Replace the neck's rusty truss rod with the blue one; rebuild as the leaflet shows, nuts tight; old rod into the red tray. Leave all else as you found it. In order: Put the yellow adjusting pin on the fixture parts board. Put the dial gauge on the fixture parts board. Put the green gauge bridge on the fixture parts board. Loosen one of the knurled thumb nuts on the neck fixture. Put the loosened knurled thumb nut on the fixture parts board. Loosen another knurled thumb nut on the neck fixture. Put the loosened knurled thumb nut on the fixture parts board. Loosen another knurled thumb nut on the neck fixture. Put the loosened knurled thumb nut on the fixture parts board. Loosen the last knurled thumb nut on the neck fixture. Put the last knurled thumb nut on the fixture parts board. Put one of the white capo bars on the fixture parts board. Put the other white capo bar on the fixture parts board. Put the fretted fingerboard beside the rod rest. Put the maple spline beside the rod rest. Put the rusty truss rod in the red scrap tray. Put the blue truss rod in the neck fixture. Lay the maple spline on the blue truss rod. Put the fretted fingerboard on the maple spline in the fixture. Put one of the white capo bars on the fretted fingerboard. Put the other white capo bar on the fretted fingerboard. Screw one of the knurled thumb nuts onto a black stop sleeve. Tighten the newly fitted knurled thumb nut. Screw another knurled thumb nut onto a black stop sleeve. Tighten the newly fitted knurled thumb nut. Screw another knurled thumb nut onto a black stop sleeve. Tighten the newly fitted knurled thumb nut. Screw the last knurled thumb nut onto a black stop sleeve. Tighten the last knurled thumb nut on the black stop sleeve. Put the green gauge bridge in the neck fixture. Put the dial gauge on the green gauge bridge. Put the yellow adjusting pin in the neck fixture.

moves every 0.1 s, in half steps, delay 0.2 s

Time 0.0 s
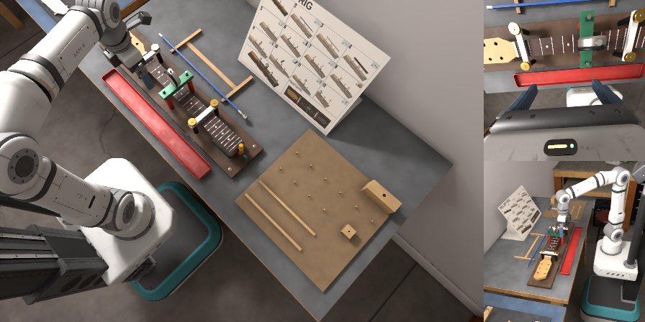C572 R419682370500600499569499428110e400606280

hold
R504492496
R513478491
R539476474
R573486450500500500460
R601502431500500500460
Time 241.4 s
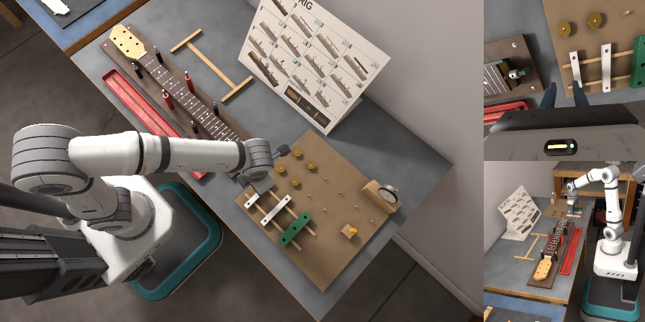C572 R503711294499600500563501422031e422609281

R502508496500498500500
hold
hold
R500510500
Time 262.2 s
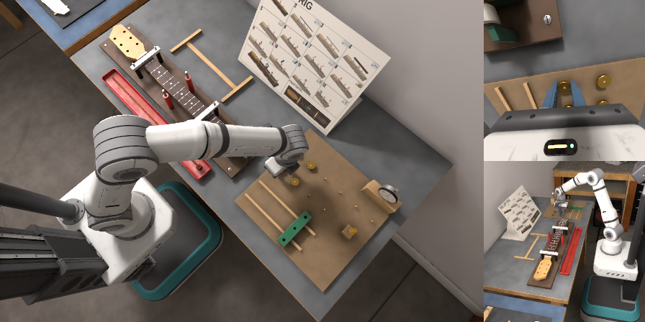C572 R523723309499600500578500563025e445618289

R477426510500486500500
R441430528500464500500
R404446546500440500500
R381462557500426500500
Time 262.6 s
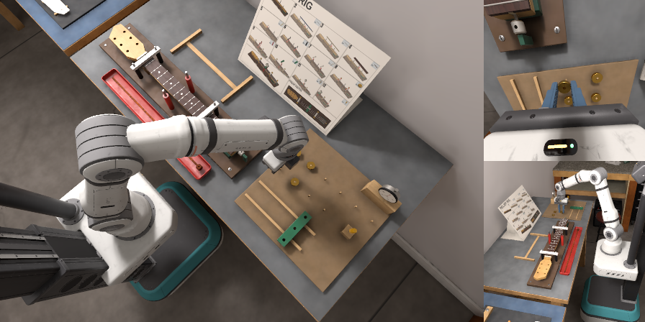C572 R520711311500600500573500569025e440615288

R374470560500420502500
R372474562500418502500
R370474562500418502500
R370474562500418502500
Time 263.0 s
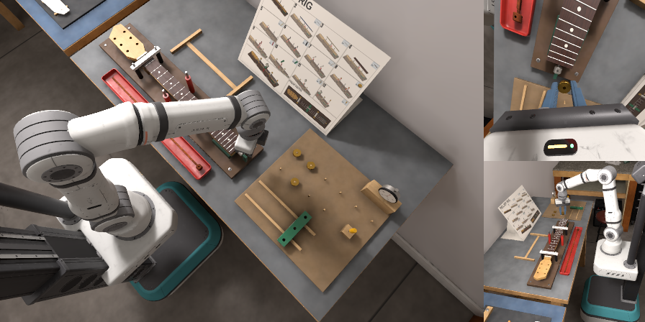C572 R496703322500600499528501596025e421609286

R372474562500418502500
R378478559500422502500
R389486554500430502500
R422504538502450502500
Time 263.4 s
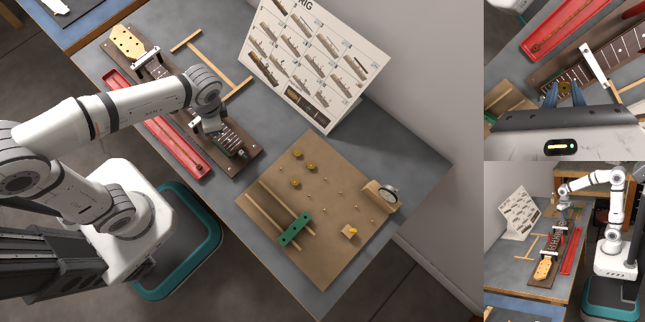C572 R470698334500600499471501596025e404606281

R456518521502472502500
R483516510
hold
R500500500500500500500
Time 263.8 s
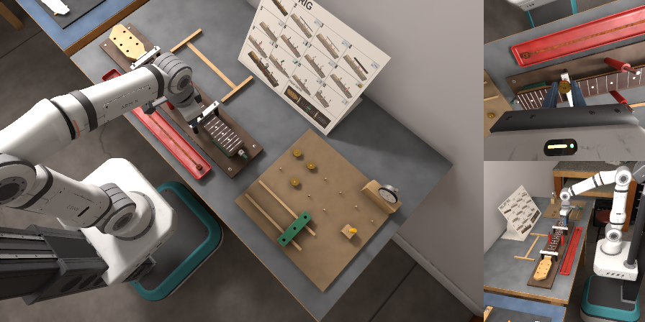C572 R456699341500600500443500582025e399606276

hold
R500500500
R500504500
R500508500
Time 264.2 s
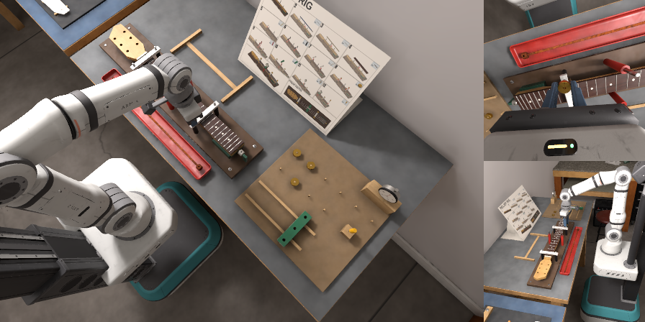C572 R456699341500600500443500582025e399606276

R502510500
R500510500
R500512500
R500512500
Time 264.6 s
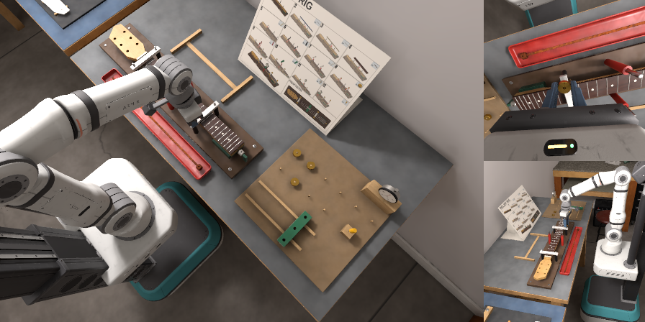C572 R456701341500600500443500582025e399606277

R500512500
R500510500
R500506500
hold
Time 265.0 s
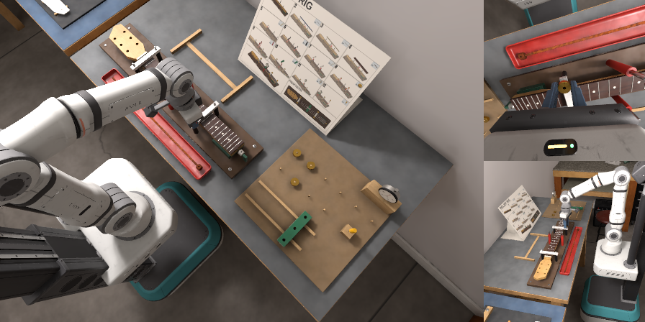C572 R456703341500600500443500582025e400606277

hold
R500502500500548500500
R500502500500598500500
R500502500500624500500
R500502500500628500500
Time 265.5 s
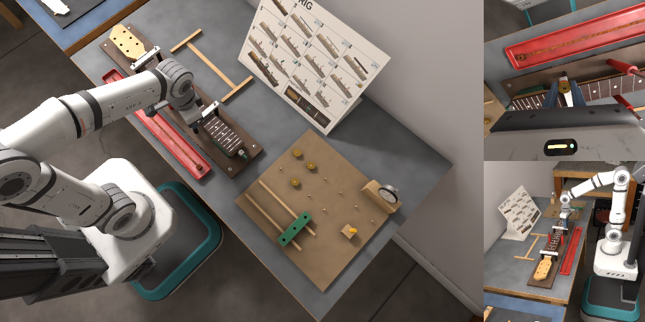C572 R456703341500600500453500588025e400606278

R500502500500628500500
R500502500500628500500
R500502500500628500500
R500502500500628500500
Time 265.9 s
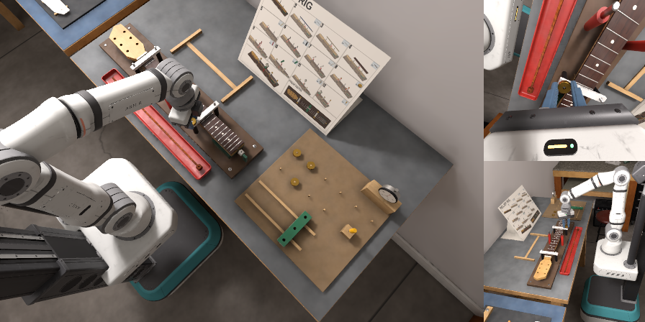C572 R456703341500600500538500593025e400606278

R500502500500626500500
R500502500500626500500
R500502500500628500500
R500502500500628500500
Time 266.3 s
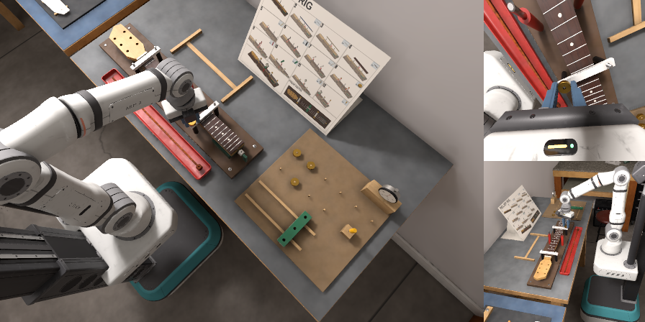C572 R456704341500600499596500528025e400606278

R500502500500628500500
R500502500500628500500
R500502500500628500500
R500502500500626500500
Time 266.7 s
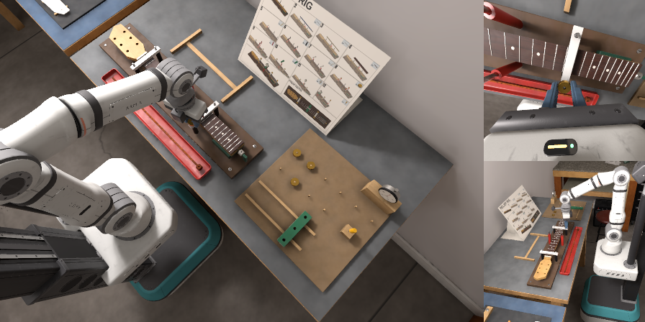C572 R456704341500600499582500443025e400606278

R500502500500626500500
R500502500500628500500
R500502500500628500500
R500502500500628500500
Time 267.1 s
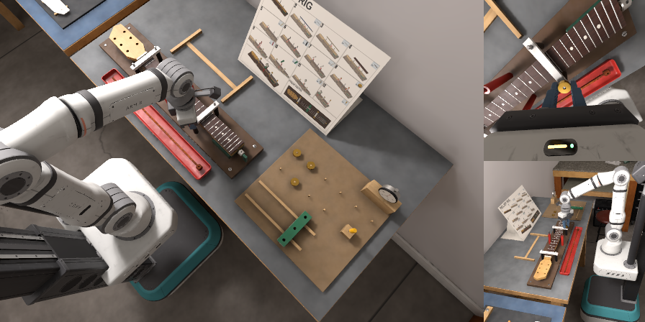C572 R456704341500600499508499400025e400606278

R500502500500628500500
R500502500500628500500
R500502500500626500500
R500502500500626500500
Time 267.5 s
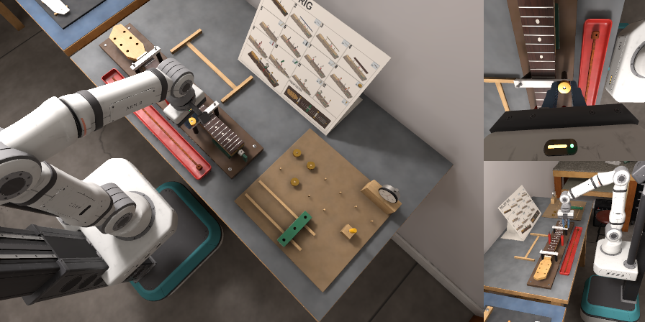C572 R456704341499600499427499432025e400606278

R500502500500628500500
R500502500500620500510
R500502500500580500507
R500500500500528500500
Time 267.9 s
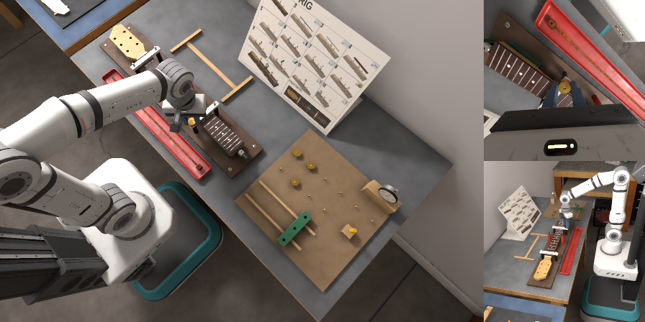C572 R456704341500600500401500514025e400606278

R500498500500460500500
R500498500500406500500
R500500500500378500500
R500500500500374500500
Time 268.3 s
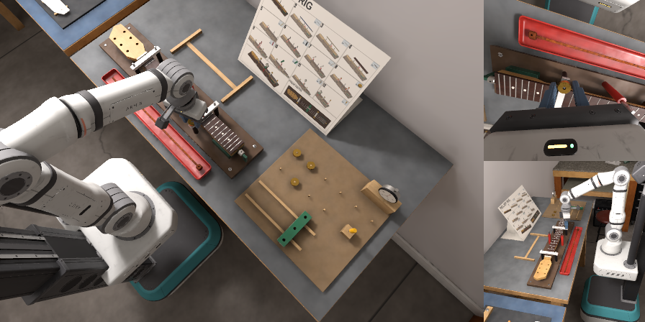C572 R456704341500600500407500537032e400606278

R500500500500374500500
R500500500500374500500
R500500500500374500500
R500500500500374500500
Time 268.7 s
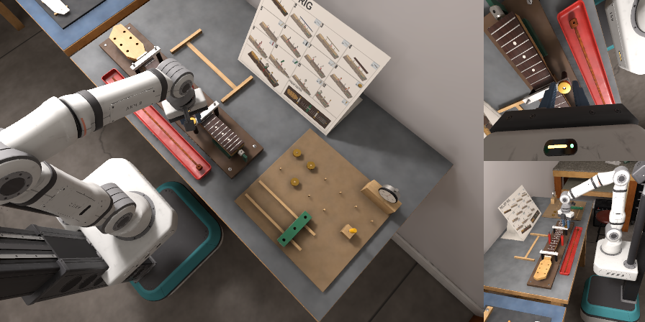C572 R456704341500600499412499453032e400606278

R500498500500372500500
R500498500500372500500
R500500500500374500500
R500500500500374500500
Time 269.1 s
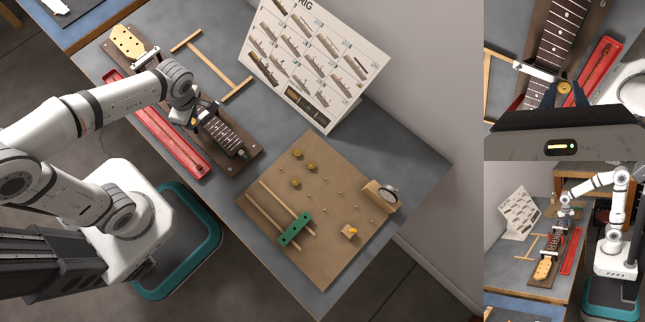C572 R456704341500600499482499402032e400606278

R500500500500374500500
R500500500500374500500
R500500500500374500500
R500500500500374500500
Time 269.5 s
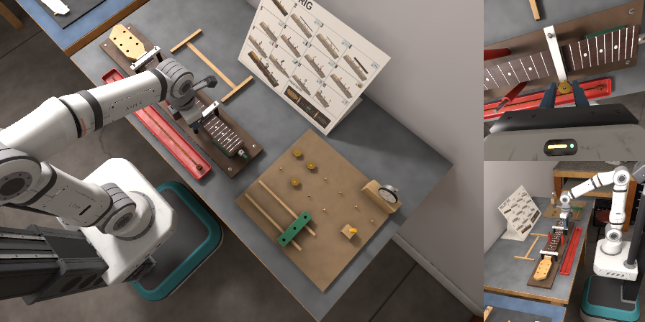C572 R456704341500600500566500425032e400606278

R500500500500374500500
R500500500500372500500
R500500500500372500500
R500500500500374500500
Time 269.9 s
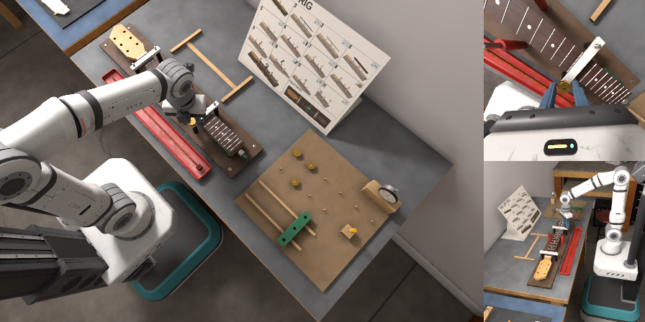C572 R456704341499600500600501504032e400606278

R500500500500374498500
R500500500500374498500
R500498500500374500500
R500498500500382500468
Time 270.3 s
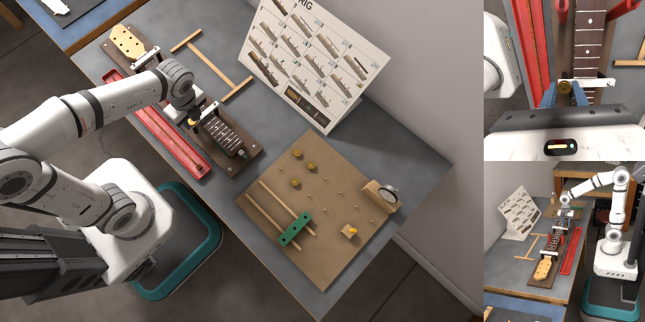C572 R456704341500600499559501581032e400606278

R500500500500422500500
R500500498500474500500
R500500500500540500500
R500500500500594500500
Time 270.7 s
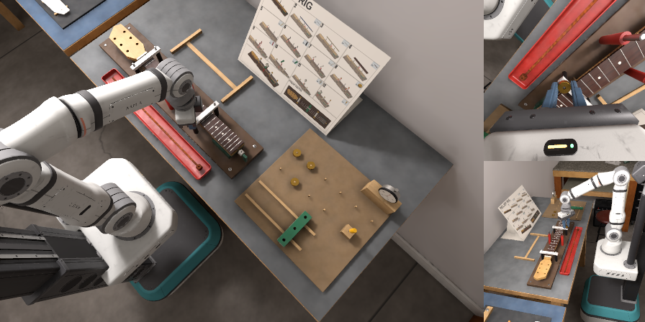C572 R456704341500600499486501599025e400606278

R500500500500622500500
R500500500500626500500
R500500500500626500500
R500500500500626500500
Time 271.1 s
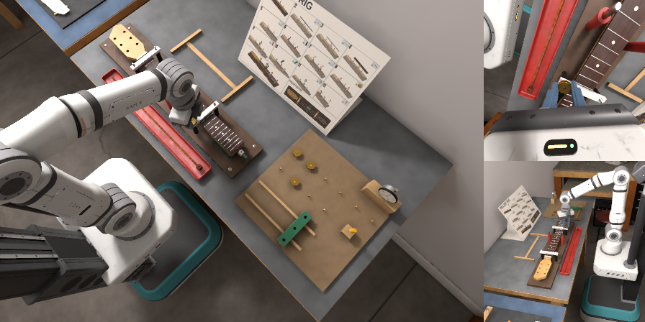C572 R456704341500600499537501593024e400606278

R500500500500628500500
R500500500500628500500
R500500500500626500500
R500500500500626500500
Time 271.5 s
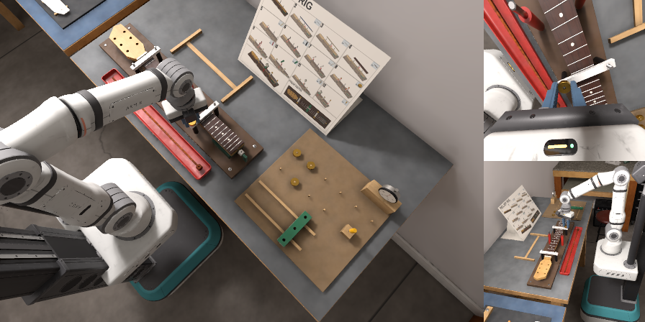C572 R456704341500600499596501529024e400606278

R500500500500626500500
R500500500500626500500
R500500500500626500500
R500500500500628500500
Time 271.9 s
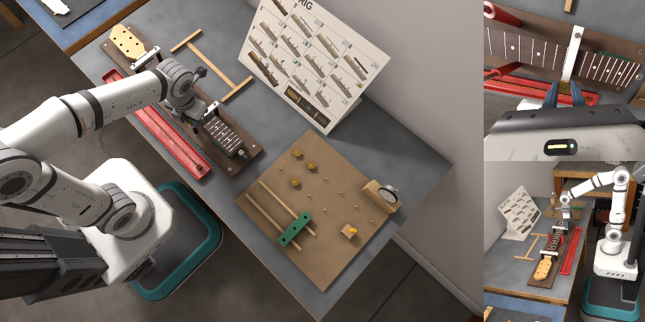C572 R456704341500600499583500444024e400606278

R500500500500628500500
R500500500500626500500
R500500500500626500500
R500500500500626500500
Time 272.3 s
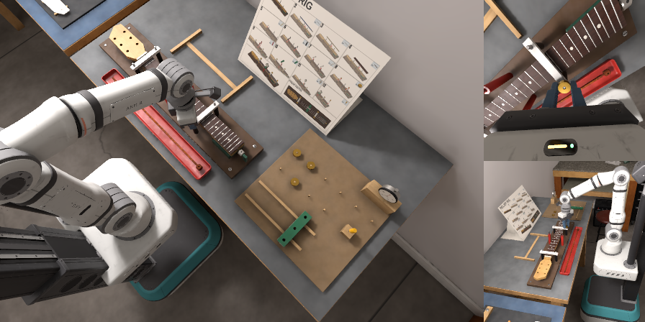C572 R456704341499600499507499400024e400606278

R500500500500626500500
R500500500500626500500
R500500500500628500500
R500500500500628500500
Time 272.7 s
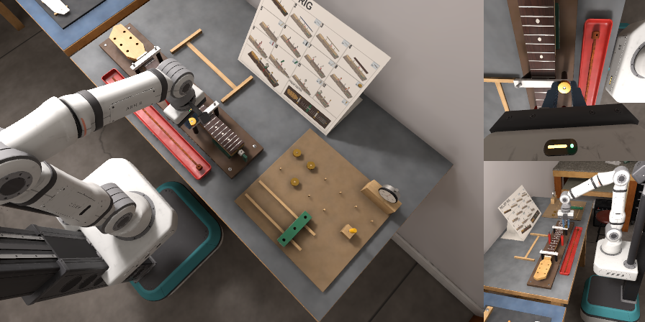C572 R456704341500600500427499432024e400606278

R500500500500626500500
R500500500500618500500
R500500500500578500500
hold
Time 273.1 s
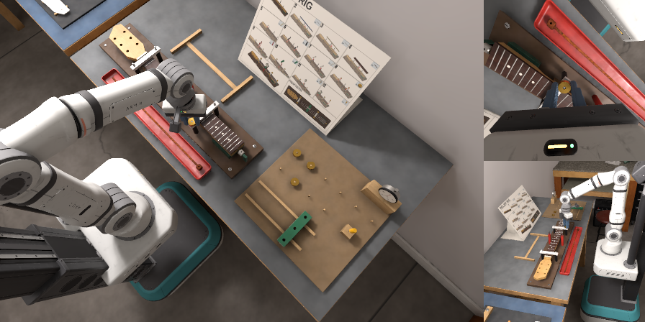C572 R456704341500600500401500515024e400606278

hold
hold
R500500500500502500510
R500500500500496500508
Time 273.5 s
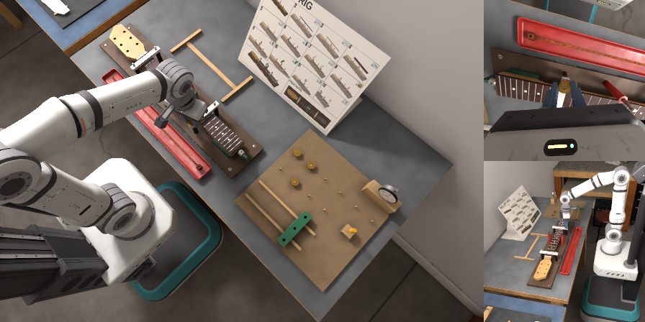C572 R456704341500600500412500547024e400606278

R500500500500454500500
R500500500500406500500
R500500500500378500500
R500500500500374500500
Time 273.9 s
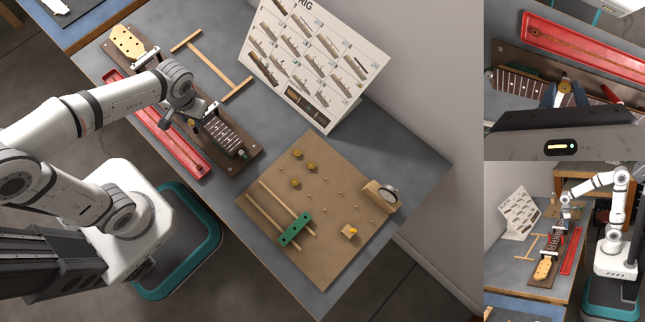C572 R456704341500600500404500528032e400606278

R500500500500374500500
R500500500500374500500
R500500500500372500500
R500500500500374500500
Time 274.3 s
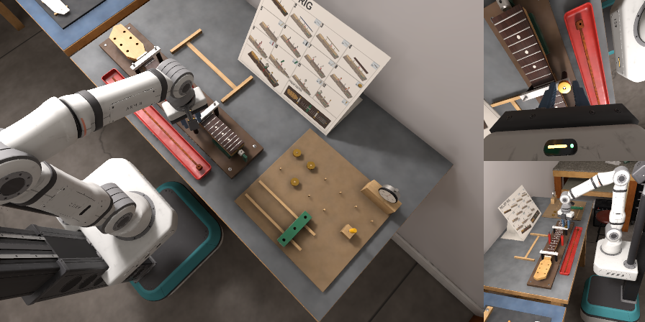C572 R456704341500600500418500443032e400606278

R500500500500374500500
R500500500500374500500
R500500500500374500500
R500500500500374500500
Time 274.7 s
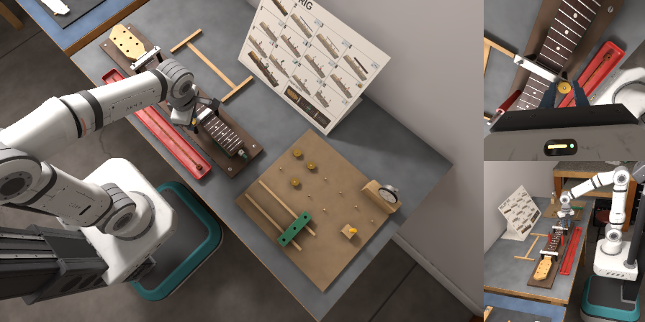C572 R456704341500600500493500400032e400606278

R500500500500372500500
R500498500500372500500
R500498500500374500500
R500500500500374498500
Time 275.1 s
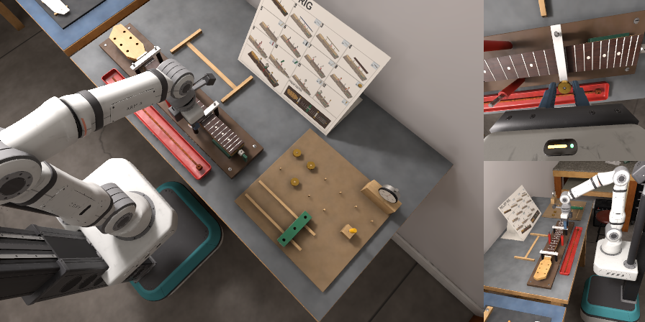C572 R456704341499600500574500433032e400606278

R500500500500374498500
R500500500500374500500
R500500500500374500500
R500500500500374500500
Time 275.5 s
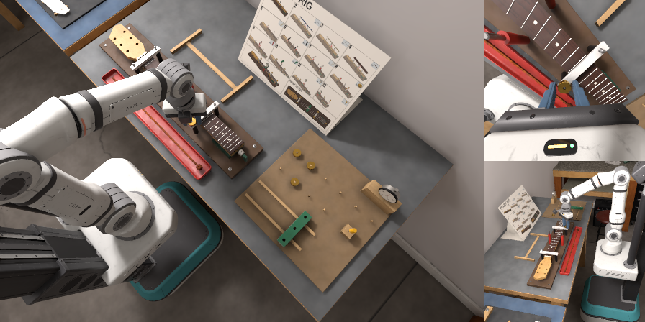C572 R456704341500600500599500515032e400606278

R500500498500372500500
R500500500500372500500
R500500500500374500500
R500498500500382500468
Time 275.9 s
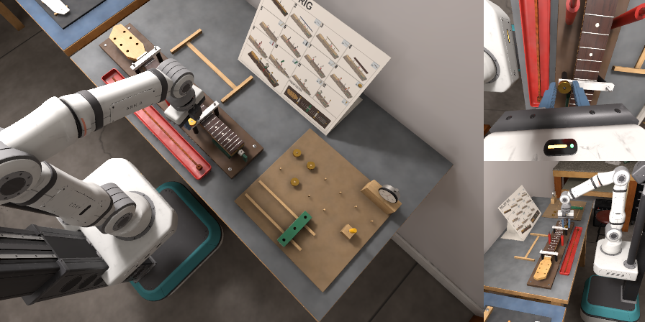C572 R456704341499600499549501587032e400606278

R500498500500422500500
R500500500500474500500
R500500500500542500500
R500500500500594500500
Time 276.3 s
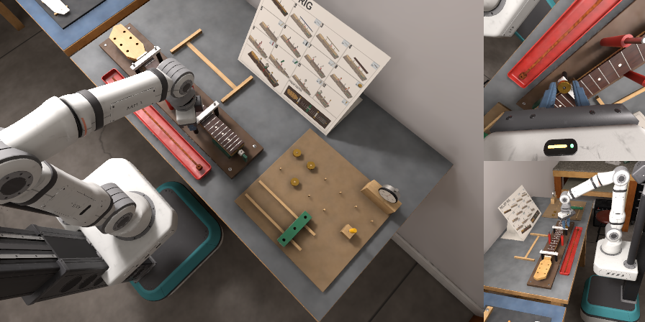C572 R456704341499600499484501599028e400606278

R500500500500622500500
R500500500500626500500
R500500500500626500500
R500500500500626500500
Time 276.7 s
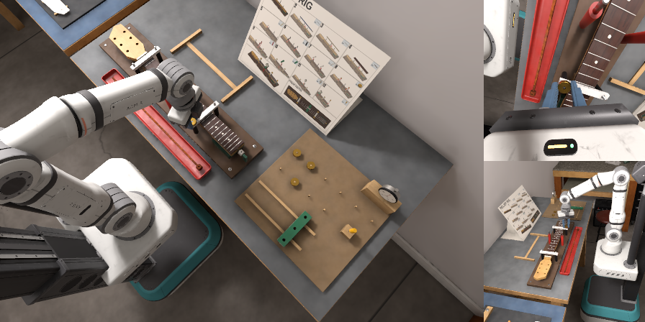C572 R456704341499600499547501588025e400606278

R500500500500626500500
R500500500500628500500
R500500500500628500500
R500500500500626500500
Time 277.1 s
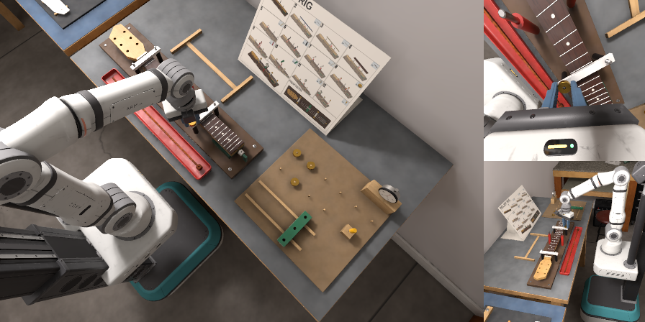C572 R456704341499600500598501519025e400606278

R500500500500626500500
R500500500500626500500
R500500500500626500500
R500500500500626500500
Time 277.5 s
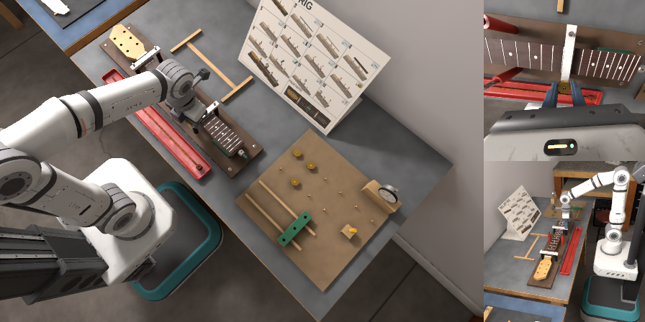C572 R456704341500600500576500435025e400606278

R500500500500628500500
R500500500500628500500
R500500500500626500500
R500500500500626500500
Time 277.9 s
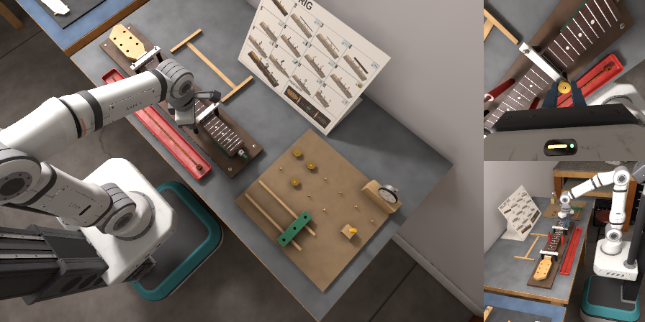C572 R456704341500600500496500400025e400606278

R500500500500626502500
R500500500500626502500
R500500500500628500500
R500500500500628500500
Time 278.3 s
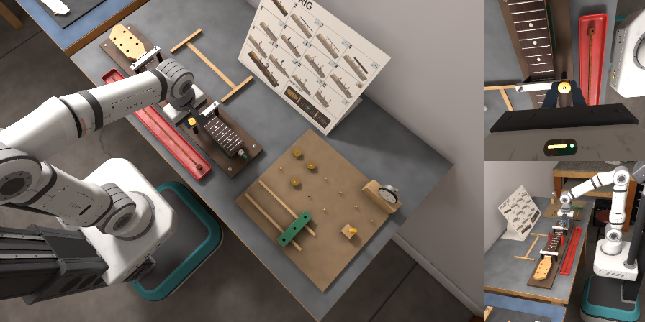C572 R456704341500600500420499440025e400606278

R500500500500626500500
R500500500500618500510
R500500500500578500507
R500500500500526500500
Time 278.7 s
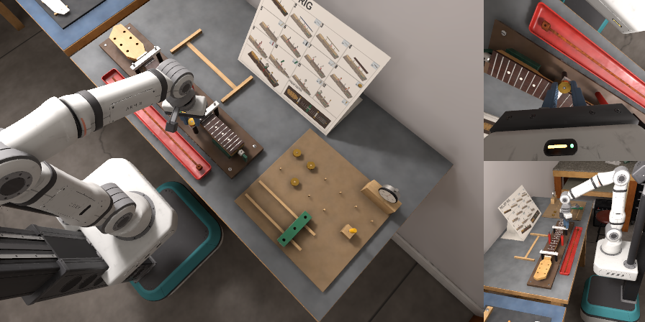C572 R456704341500600500403500525025e400606278

R500500500500460500500
R500500500500406500500
R500500500500378500500
R500500500500374500500
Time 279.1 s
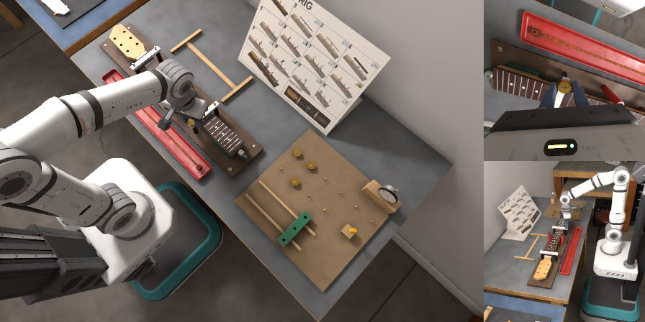C572 R456704341500600500404500528032e400606278

R500500500500374500500
R500500500500374500500
R500500500500374500500
R500500500500374500500
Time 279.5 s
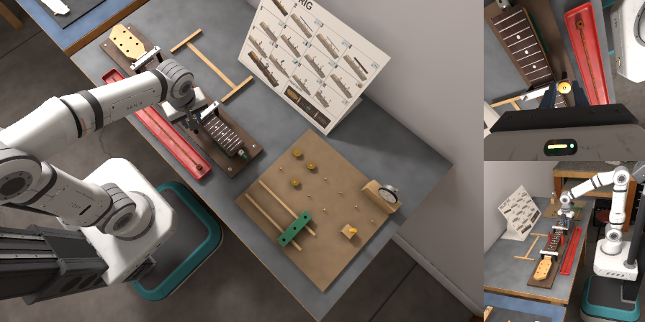C572 R456704341500600500418500443032e400606278

R500500500500372500500
R500500500500372500500
R500500500500374500500
R500500500500374500500
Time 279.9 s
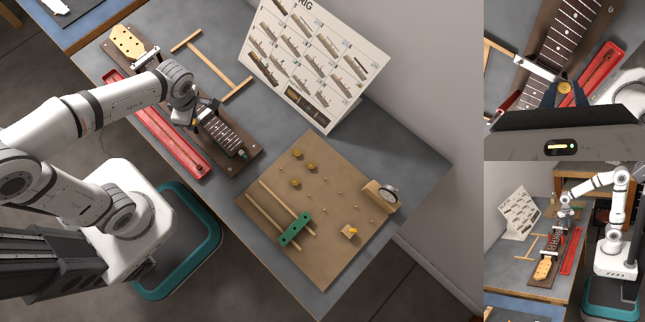C572 R456704341500600500494500400032e400606278

R500500500500374500500
R500498500500374500500
R500498500500374500500
R500500500500374498500
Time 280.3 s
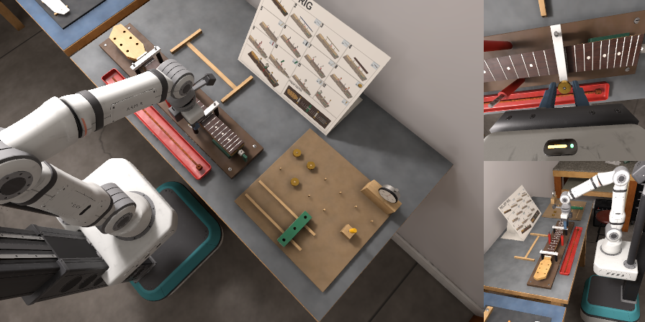C572 R456704341499600500574500432032e400606278

R500500500500372498500
R500500500500372500500
R500500500500374500500
R500500500500374500500
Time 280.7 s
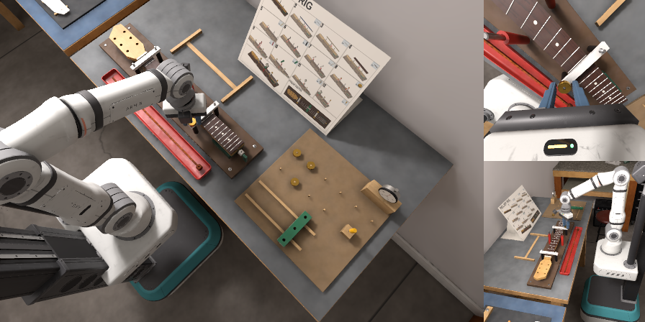C572 R456704341500600500599500516032e400606278

R500500498500374500500
R500500500500374500500
R500500500500374500500
R500498500500380500468
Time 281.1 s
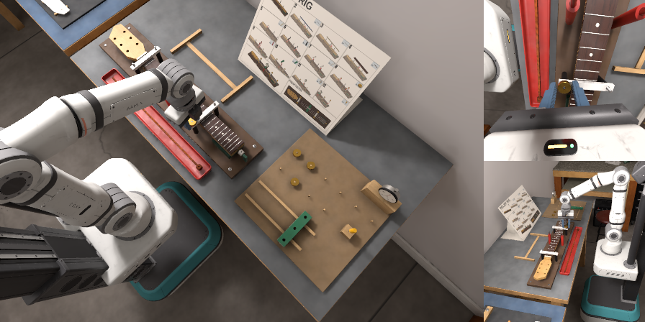C572 R456704341499600499550501587032e400606278

R500500500500420500500
R500500500500466500500
hold
hold
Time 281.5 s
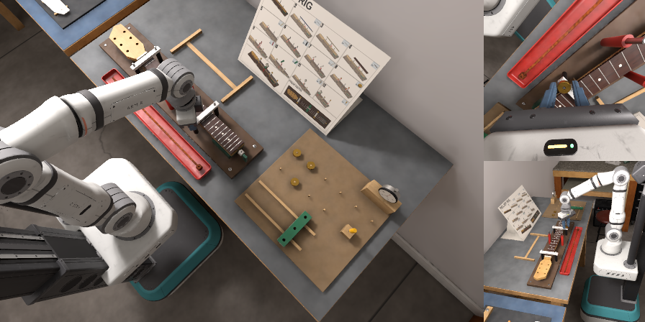C572 R456704341499600499483501599027e401606278

hold
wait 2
R500500500502550500500
R500500500500600500500
R500500500500624500500
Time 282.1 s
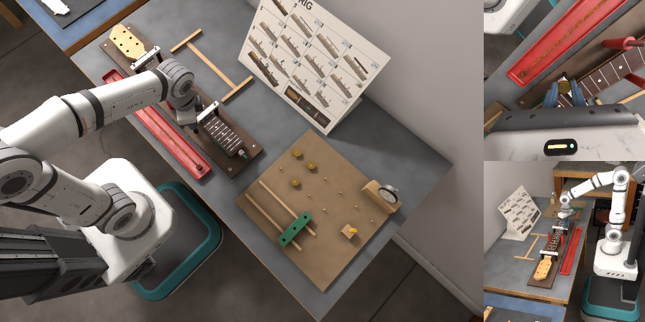C572 R456704341499600499485501599025e401606278

R500500500500626500500
R500500500500626500500
R500500500500626500500
R500500500500626500500
